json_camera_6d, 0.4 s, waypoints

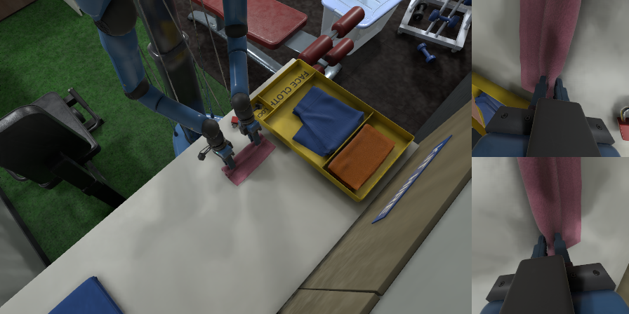R -24 34 1285, 34 64 68, 61 40 -68, 19. L 90 -73 1327, 32 67 68, -62 -40 68, 19. Base. Camera 1206, -4 -41 -91
{"right": {"position": [-0.024, 0.034, 1.285], "rotation": [0.713, -0.652, 0.258, 0.612, 0.399, -0.683], "gripper": 0.019}, "left": {"position": [0.090, -0.073, 1.327], "rotation": [-0.722, 0.631, -0.284, -0.616, -0.399, 0.679], "gripper": 0.019}, "base": [0.000, 0.000, 0.000]}

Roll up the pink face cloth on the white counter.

{"right": {"position": [-0.020, 0.038, 1.283], "rotation": [0.713, -0.652, 0.260, 0.598, 0.372, -0.710], "gripper": 0.014}, "left": {"position": [0.095, -0.068, 1.325], "rotation": [-0.722, 0.631, -0.283, -0.600, -0.369, 0.710], "gripper": 0.015}, "base": [0.000, 0.000, 0.000]}
